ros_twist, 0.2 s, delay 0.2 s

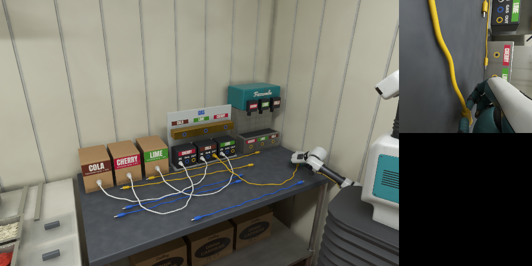R 509 -405 11, 22 -69 -69, 95 31 -1, 4, tips 18 33 106, 18 60 108, 6 44 66, -10 41 58, -21 41 53. Base. Camera -67 1026 753, 67 -66 -35, -70 -71 0

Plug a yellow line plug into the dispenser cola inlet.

twist: {linear: {x: 0.046, y: -0.002, z: 0.086}, angular: {x: -0.21, y: 0.35, z: 0.50}}
gripper: {position: 0.000}
thumb: {thumb_x: 0.000, thumb_y: 0.000, thumb_z: 0.000}
index: {index_x: 0.000, index_y: 0.000, index_z: 0.000}
middle: {middle_x: 0.000, middle_y: 0.000, middle_z: 0.000}
ring: {ring_x: 0.000, ring_y: 0.000, ring_z: 0.000}
little: {little_x: 0.000, little_y: 0.000, little_z: 0.000}
cmd_vel: {linear: {x: 0.000, y: 0.000}, angular: {z: 0.00}}
